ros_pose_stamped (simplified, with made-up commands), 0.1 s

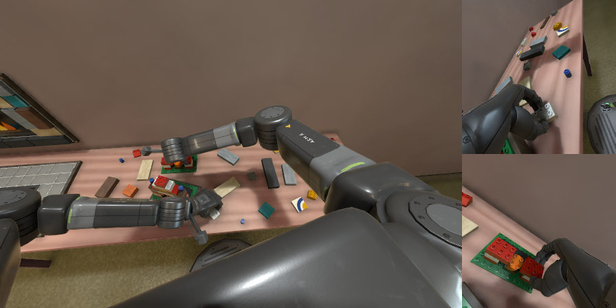R 511 16 65, 0 1 -100, 95 -31 0, 26, tips 14 24 124, 23 65 125, 7 65 124, -10 43 56, -22 41 51. L 269 -24 22, 0 0 -100, -41 91 0, 26, tips 15 -26 124, 24 -67 125, 7 -67 125, -11 -42 56, -22 -42 51. Base. Head -20 54. Camera 59 -25 664, 55 -20 -81, -34 -94 0
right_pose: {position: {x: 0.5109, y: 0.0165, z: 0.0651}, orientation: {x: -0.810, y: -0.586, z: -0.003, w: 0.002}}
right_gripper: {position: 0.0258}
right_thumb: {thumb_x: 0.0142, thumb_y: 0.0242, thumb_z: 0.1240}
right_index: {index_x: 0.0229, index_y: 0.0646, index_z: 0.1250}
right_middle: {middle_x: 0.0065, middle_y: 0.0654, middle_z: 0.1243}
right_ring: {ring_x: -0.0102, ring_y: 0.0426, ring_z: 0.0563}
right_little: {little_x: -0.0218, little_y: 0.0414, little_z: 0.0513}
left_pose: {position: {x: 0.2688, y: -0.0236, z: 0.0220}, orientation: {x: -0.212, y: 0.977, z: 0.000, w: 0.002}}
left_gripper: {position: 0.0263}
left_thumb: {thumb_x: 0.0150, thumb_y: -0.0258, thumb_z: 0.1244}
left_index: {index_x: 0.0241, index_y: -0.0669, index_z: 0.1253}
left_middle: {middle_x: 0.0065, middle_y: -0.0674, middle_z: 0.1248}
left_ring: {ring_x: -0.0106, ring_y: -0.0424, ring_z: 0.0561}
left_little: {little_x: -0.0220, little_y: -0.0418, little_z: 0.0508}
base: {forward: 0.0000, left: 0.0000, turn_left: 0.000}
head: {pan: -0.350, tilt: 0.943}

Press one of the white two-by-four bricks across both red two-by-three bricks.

right_pose: {position: {x: 0.5096, y: 0.0160, z: 0.0545}, orientation: {x: -0.810, y: -0.586, z: 0.001, w: 0.003}}
right_gripper: {position: 0.0113}
right_thumb: {thumb_x: 0.0185, thumb_y: 0.0503, thumb_z: 0.1161}
right_index: {index_x: 0.0213, index_y: 0.0510, index_z: 0.1206}
right_middle: {middle_x: 0.0061, middle_y: 0.0560, middle_z: 0.1209}
right_ring: {ring_x: -0.0103, ring_y: 0.0429, ring_z: 0.0561}
right_little: {little_x: -0.0213, little_y: 0.0410, little_z: 0.0516}
left_pose: {position: {x: 0.2688, y: -0.0238, z: 0.0215}, orientation: {x: -0.212, y: 0.977, z: 0.001, w: 0.001}}
left_gripper: {position: 0.0113}
left_thumb: {thumb_x: 0.0182, thumb_y: -0.0469, thumb_z: 0.1184}
left_index: {index_x: 0.0227, index_y: -0.0556, index_z: 0.1224}
left_middle: {middle_x: 0.0055, middle_y: -0.0583, middle_z: 0.1217}
left_ring: {ring_x: -0.0108, ring_y: -0.0426, ring_z: 0.0558}
left_little: {little_x: -0.0216, little_y: -0.0418, little_z: 0.0507}
base: {forward: 0.0000, left: -0.0001, turn_left: 0.000}
